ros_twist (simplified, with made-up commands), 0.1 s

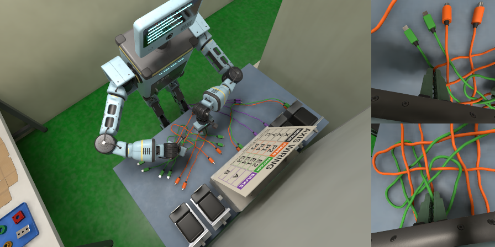R 433 -201 35, -17 38 -91, 91 41 0, 5. L 465 -34 61, 21 -1 -98, -5 -100 0, 4. Base. Camera 807 -381 1198, -37 23 -90, 64 76 -7

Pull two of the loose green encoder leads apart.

right_twist: {linear: {x: -0.002, y: 0.000, z: 0.038}, angular: {x: 0.09, y: 0.02, z: 0.00}}
right_gripper: {position: 0.000}
left_twist: {linear: {x: -0.018, y: 0.091, z: 0.088}, angular: {x: 0.02, y: -0.03, z: -0.05}}
left_gripper: {position: 0.000}
cmd_vel: {linear: {x: 0.000, y: 0.000}, angular: {z: 0.00}}
